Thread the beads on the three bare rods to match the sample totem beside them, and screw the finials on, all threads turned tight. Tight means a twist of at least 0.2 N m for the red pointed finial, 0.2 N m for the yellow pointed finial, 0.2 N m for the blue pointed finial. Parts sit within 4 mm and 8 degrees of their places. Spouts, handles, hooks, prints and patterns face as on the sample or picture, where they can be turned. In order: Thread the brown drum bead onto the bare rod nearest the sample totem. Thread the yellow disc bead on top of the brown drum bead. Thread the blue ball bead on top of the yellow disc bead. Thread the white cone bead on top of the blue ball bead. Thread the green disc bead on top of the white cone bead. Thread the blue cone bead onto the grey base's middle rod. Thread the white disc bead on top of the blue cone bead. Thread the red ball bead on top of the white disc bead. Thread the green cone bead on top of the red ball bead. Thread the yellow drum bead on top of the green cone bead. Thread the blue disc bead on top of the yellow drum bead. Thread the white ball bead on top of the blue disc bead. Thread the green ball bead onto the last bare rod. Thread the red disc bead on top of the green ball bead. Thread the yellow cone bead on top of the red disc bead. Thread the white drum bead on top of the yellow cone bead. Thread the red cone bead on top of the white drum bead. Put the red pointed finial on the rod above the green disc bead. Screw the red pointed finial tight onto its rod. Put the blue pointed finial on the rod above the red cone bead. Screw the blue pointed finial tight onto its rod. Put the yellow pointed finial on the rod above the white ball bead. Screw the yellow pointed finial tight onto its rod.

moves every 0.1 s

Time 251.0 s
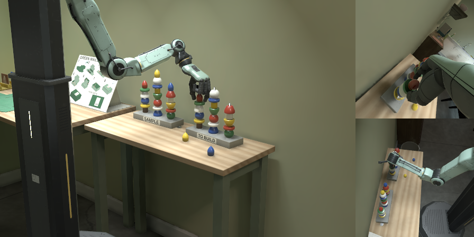C517 R530638805500600500581500441025t519525648i520587650m508552588r487549577e433595773

Rm500500502r500499503
hold
hold
R500489500t500496501i500503500
R500476500500499500500t500494501i500505500
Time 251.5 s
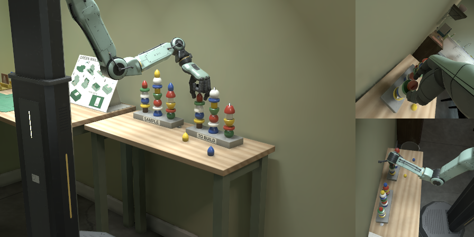C517 R530634805500600500581500441027t519524649i520588650m508552589r487548580e433595773

R500464497500497500500t500495500
R500457493500495500500
R500462484500492500500
R499473474500490500500
R499488463500488501500
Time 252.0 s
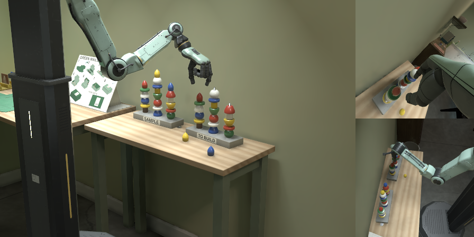C517 R530616797500600500589500453033t519520649i520592650m508552589r487548580e434595770

R499501455499485501500
R500512453499484500500
R500519455500483500500
R500523458500483500500
R500525461500483499500
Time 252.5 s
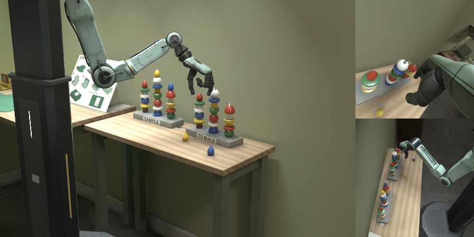C517 R530625772499600500599501484033t519520649i520592650m508552590r487548580e424600756

R500526463500483499500
R501528464500483500500
R502529465500483500500
R502530465500483499500
R503532465500483499500
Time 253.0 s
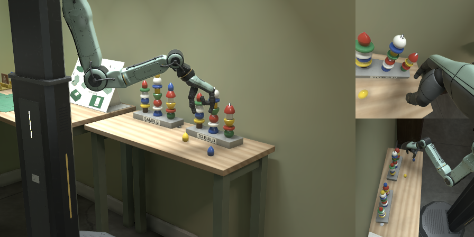C517 R531641752500600500599500517033t519520649i520592650m508552590r487548580e418602749

R504534466500483500500
R505536466500484500500
R507537468499485500500
R510538472499486499500
R512535478500488499500
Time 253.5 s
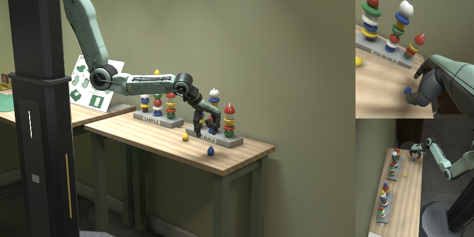C517 R535661735500600500589500545033t519520649i520592650m508552590r487548580e427599742

R513527488500493500500
R513516499499497500500
R508507503
hold
hold
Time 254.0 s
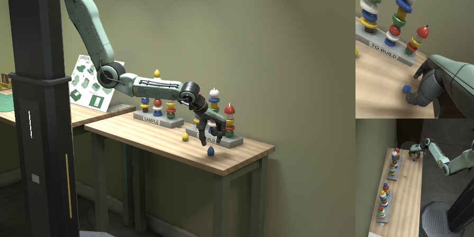C517 R539668734499600500587501549033t519520649i520592650m508552590r487548580e434597739

hold
R500508500t500503500i500498500
R501516500t500506500i500494500
R500520500t500506500
R500520500t500505500i500494500
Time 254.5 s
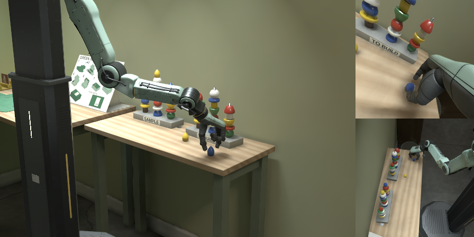C517 R539675734499600500587501549025t519526649i520587650m508552589r487548580e436596739

R500517499500500499500t500504500i500494500
R500511500t500503500i500494500
R500507500t500504500i501494500
Rt500504500i501494500
R500501500t500504500i501494500
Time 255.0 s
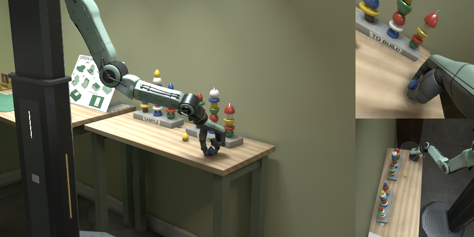C517 R540679734500600500587500549015t520531649i521578650m508552590r487548580e437595738

Rt500504500i501494500
Rt500503499i500496499
Rt500509498i501490497m500500497r500500497
Rt501516496i502484495m500499496r500500496
Rt502518495i503483494
